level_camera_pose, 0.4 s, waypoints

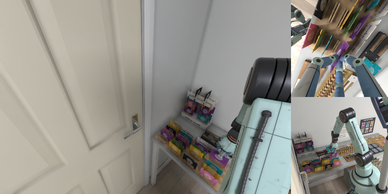R 420 627 382, -1 100 9, 75 -5 66, 0, tips 0 -10 146, 6 3 147, -6 3 147. Base. Camera 744, 0 55 84, 100 0 0
R605657345499600509575495566000t500500500i500500500m500500500 B500500500

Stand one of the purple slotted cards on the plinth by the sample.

R613652364499600509575495566033t500526483i471483472m532482471
